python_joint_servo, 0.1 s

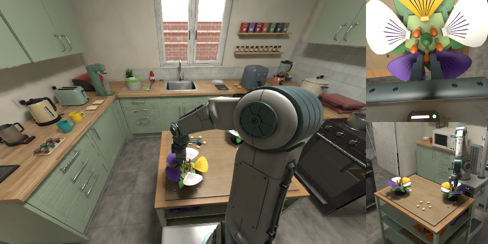R joints 22 13 47 125 -13 47 126, 415 129 163, 1 0 -100, -100 4 -1, 12. Torso joints 580. Base. Camera 10 145 708, 81 -5 -59, -6 -100 0
arm.servo_j([0.390, 0.222, 0.823, 2.175, -0.232, 0.823, 2.191])
arm.gripper.move(0.012)
torso.move(0.580)
base.move(0.000, 0.000, 0.000)

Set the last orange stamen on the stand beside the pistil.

arm.servo_j([0.381, 0.235, 0.817, 2.178, -0.246, 0.813, 2.204])
arm.gripper.move(0.009)
